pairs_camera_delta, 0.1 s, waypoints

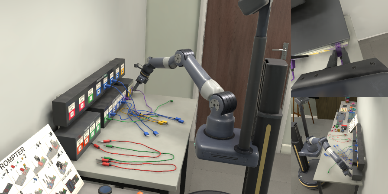R -75 -57 2228, -52 76 39, 23 -32 92, 16. Base. Camera 758, 3 -94 -34

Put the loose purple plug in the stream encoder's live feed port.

position x=-11 y=-4 z=+3 rotation rx=+1.0 ry=-0.1 rz=+1.9 grip=-8 | base forward=+0 left=+0 turn_left=+0.0
